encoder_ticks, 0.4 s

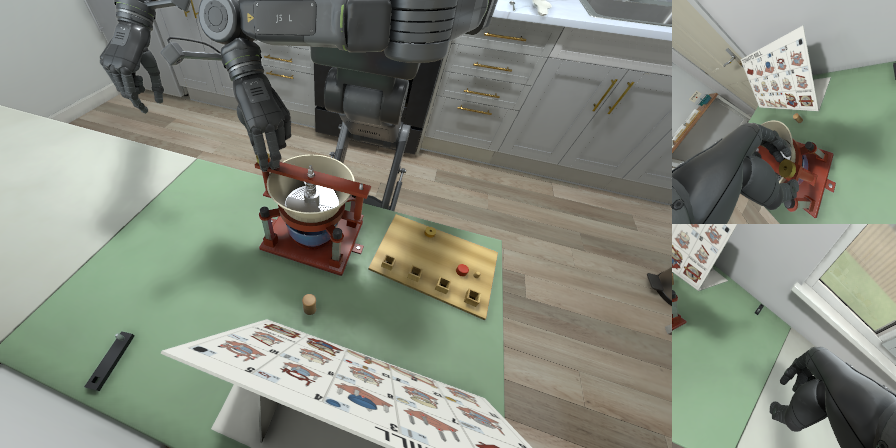R joints 97 88 -86 125 71 -67 41, 413 -373 231, 0 0 -100, 100 -1 0, 16, tips 15 25 124, 15 69 125, 7 44 74, -10 40 66, -21 39 60. L joints 100 -10 -96 77 71 -111 133, 463 -84 202, 0 0 -100, -64 -77 0, 33, tips 15 -23 124, 24 -71 125, 6 -71 125, -10 -40 66, -22 -39 60. Torso joints 271. Base. Camera 866 191 562, -62 -19 -76, -32 95 3
3156,3054,1065,3473,2855,1285,2517,16,15,25,124,15,69,125,7,44,74,-10,40,66,-21,39,60,3184,1937,957,2929,2860,787,3560,33,15,-23,124,24,-71,125,6,-71,125,-10,-40,66,-22,-39,60,271,0,0,2048

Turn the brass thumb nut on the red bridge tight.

3156,3054,1065,3473,2855,1285,2517,16,15,25,124,16,68,125,6,44,74,-10,40,66,-21,39,60,3187,1950,955,2953,2847,807,3527,18,15,-29,123,23,-63,125,6,-64,124,-10,-40,66,-21,-40,59,271,0,0,2048
